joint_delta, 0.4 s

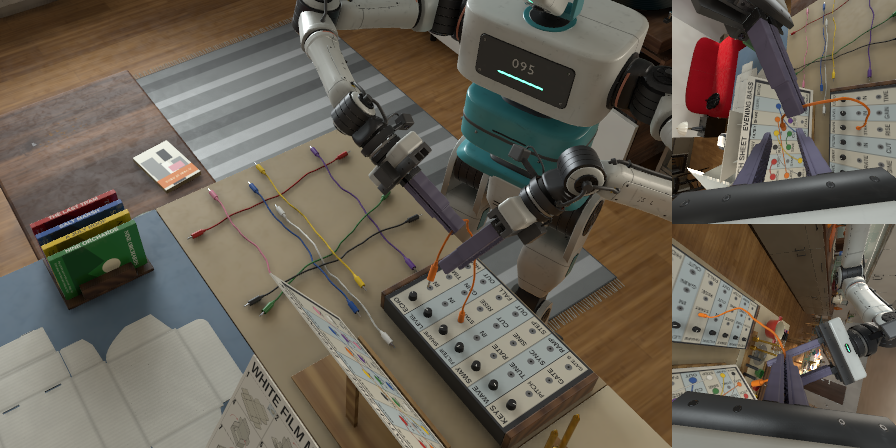R joints 105 30 -102 87 -28 38 33, 521 85 367, 5 89 -45, 2 45 89, 2. L joints 88 48 -68 103 86 -69 -46, 570 121 339, 48 -47 -74, -83 5 -56, 45. Torso joints 382. Base. Camera 1320 452 1325, -53 -41 -75, -62 79 0

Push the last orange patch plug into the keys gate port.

R501500500500500500500498 L513444456480443506550489 B500500500
